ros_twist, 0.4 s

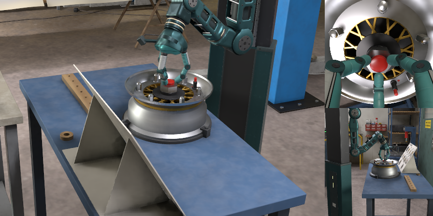R 305 -156 156, 0 0 -100, -97 22 0, 33, tips 0 -25 153, 22 13 153, -21 12 153. Base. Camera 1811 284 813, -86 -26 -44, -31 95 4

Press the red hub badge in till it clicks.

twist: {linear: {x: -0.001, y: 0.000, z: 0.022}, angular: {x: 0.00, y: 0.00, z: 0.00}}
gripper: {position: 0.043}
thumb: {thumb_x: 0.000, thumb_y: -0.008, thumb_z: 0.000}
index: {index_x: 0.007, index_y: 0.004, index_z: 0.000}
middle: {middle_x: -0.007, middle_y: 0.004, middle_z: 0.000}
cmd_vel: {linear: {x: 0.000, y: 0.000}, angular: {z: 0.000}}
